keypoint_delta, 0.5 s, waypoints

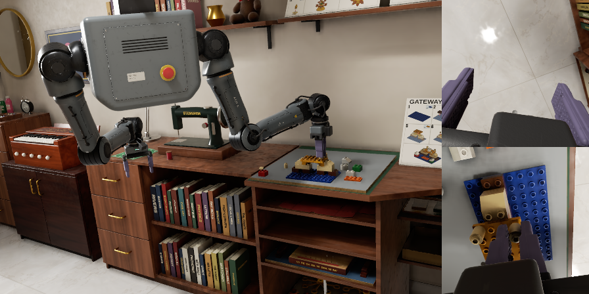R 359 494 1685, 0 100 0, -55 0 -84, 14. L -408 538 1809, 0 100 0, 93 0 36, 94. Base. Camera 1367, -2 25 97, 100 9 0

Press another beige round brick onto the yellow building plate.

R499506500493499489509499513 L500500500 B500500500
